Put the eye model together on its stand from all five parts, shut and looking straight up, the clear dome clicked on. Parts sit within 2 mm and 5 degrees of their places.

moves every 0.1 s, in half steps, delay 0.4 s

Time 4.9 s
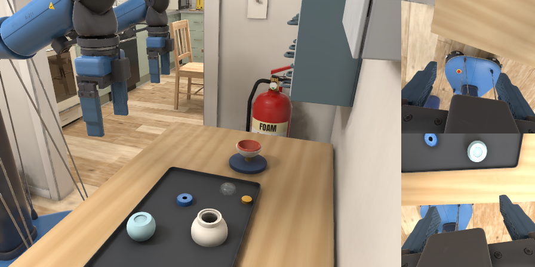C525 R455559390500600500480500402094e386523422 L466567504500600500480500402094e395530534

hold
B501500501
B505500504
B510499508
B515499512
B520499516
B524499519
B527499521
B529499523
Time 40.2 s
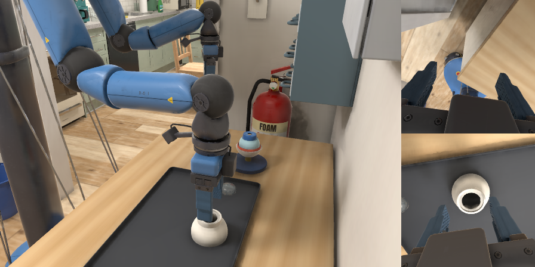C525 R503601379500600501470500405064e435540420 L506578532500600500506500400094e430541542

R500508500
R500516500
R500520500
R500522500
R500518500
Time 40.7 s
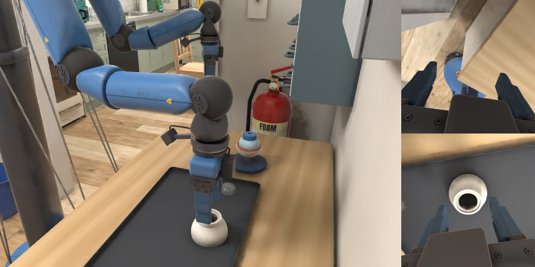C525 R503601379500600500470500405064e435540420 L506578532500600500506500400094e430541542

R500510500
R500504500
hold
hold
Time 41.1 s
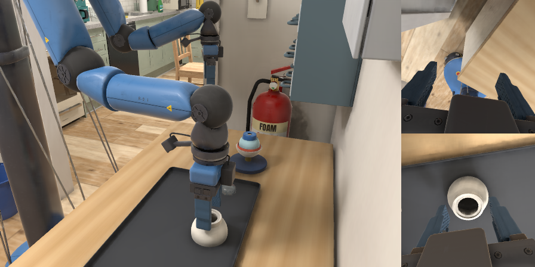C525 R503606379500600500470500405064e435539420 L506578532500600500506500400094e430541542

R500500500500500500480
hold
hold
hold
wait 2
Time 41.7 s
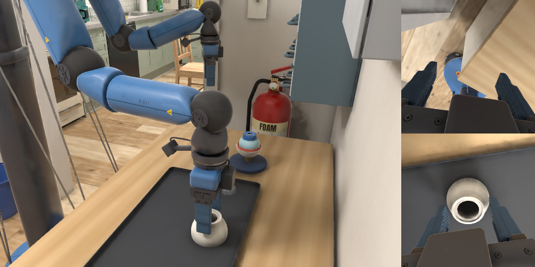C525 R503607379500600500470500405064e435539420 L506578532500600500506500400094e430541542

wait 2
R498488501
R500474503
R505458514
R513446530
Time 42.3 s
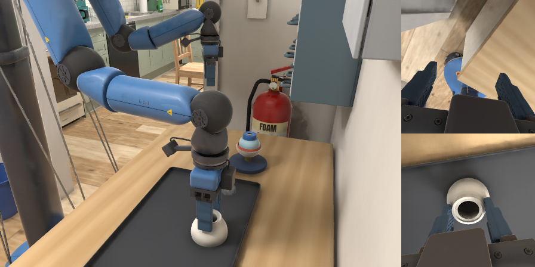C525 R503607379500600500470500405049e435539420 L506578532500600500506500400094e430541542

R523450558
R531462582500500500500
R536468593
R537468594
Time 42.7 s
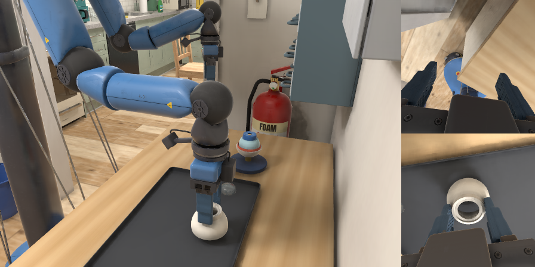C525 R504600381500600500470500405049e435540421 L506578532500600500506500400094e430541542

R539468593
R537470594
R536470593
R538468591
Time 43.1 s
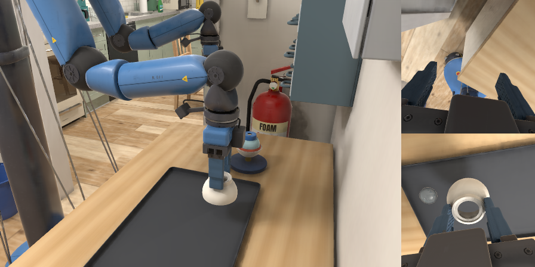C525 R511591399500600499470499405049e437540428 L506578532500600500506500400094e430541542

R537468594
R537470594
R535474591
R534478587
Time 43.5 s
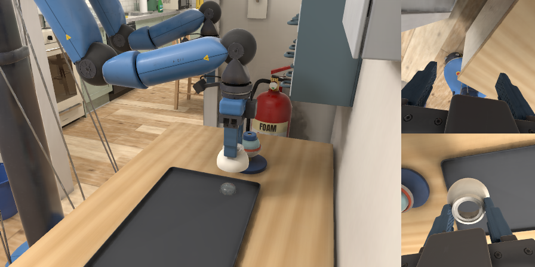C525 R520584420500600500470500405049e443538434 L506578532500600500506500400094e430541542

R529492573
R523506555
R514514532
R504514512
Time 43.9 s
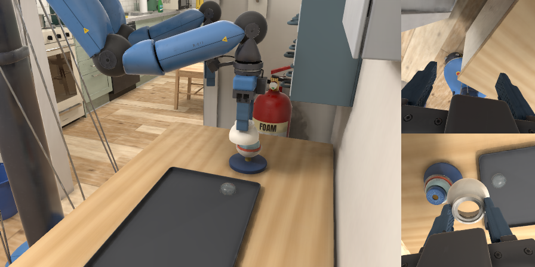C525 R528578441500600500470499405049e451534441 L506578532500600500506500400094e430541542

R500510503
hold
hold
hold
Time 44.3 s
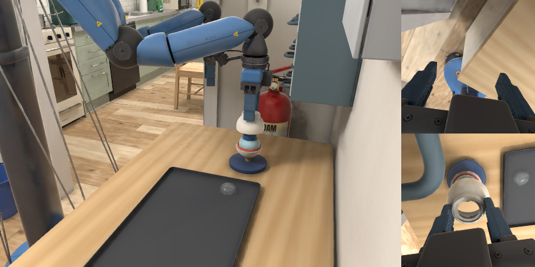C525 R533580451500600500470500405049e454532444 L506578532500600500506500400094e430541542

R500504500
R500512500
R499522498
R497530500
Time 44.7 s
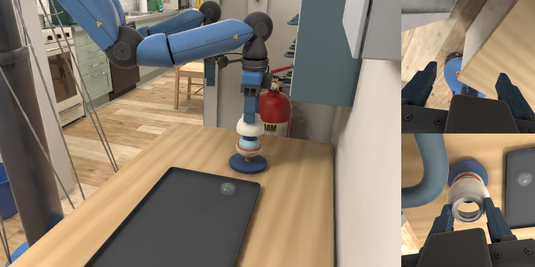C525 R533581451500600500470500405049e454532444 L506578532500600500506500400094e430541542

R498530501
R500526500
R500522500
R500518500
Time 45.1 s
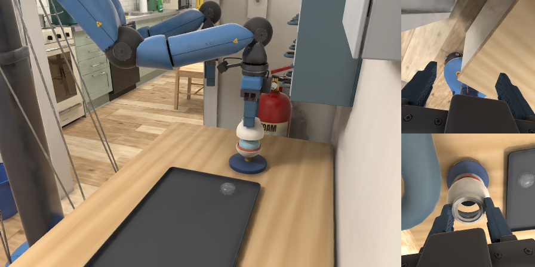C525 R532586451500600500470500405049e453532444 L506578532500600500506500400094e430541542

R500514500
R500510500
R500506500
R500504500
